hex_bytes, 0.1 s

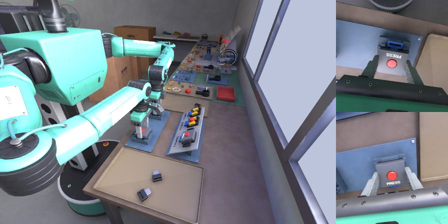R -102 466 517, 0 100 -1, -29 -1 -96, 59. L -48 465 700, -1 100 0, 28 0 96, 59. Base. Camera 521, 2 57 82, 100 -3 0

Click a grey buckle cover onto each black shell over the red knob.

7FE80081E8008008008D080280081E8008008008DA800800800
